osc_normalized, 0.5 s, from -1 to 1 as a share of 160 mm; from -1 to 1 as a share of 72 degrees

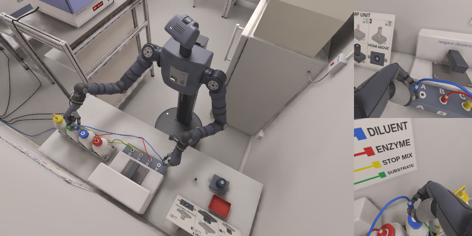R 682 -356 1092, 42 56 -72, 79 -61 -1, 2, tips 15 36 124, 15 61 125, 7 45 62, -10 42 56, -22 42 51. L 569 160 919, 35 -54 -77, -86 -52 -3, 4, tips 15 -32 124, 16 -57 126, 7 -45 63, -10 -43 56, -22 -42 51. Base. Camera 829 333 2060, -45 -20 -87, -48 88 5

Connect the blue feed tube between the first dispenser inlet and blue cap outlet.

[-0.001, -0.004, -0.162, 0.000, 0.000, 0.000, 1.00, 0.000, 0.000, 0.000, 0.000, 0.000, 0.000, 0.000, 0.000, 0.000, 0.000, 0.000, 0.000, 0.000, 0.000, 0.000, 0.057, -0.077, -0.050, -0.056, -0.021, 0.009, 1.00, 0.007, 0.011, 0.005, 0.005, 0.000, -0.003, 0.000, 0.000, 0.000, -0.006, 0.001, -0.006, 0.000, 0.000, 0.000, 0.000, 0.000, 0.000]
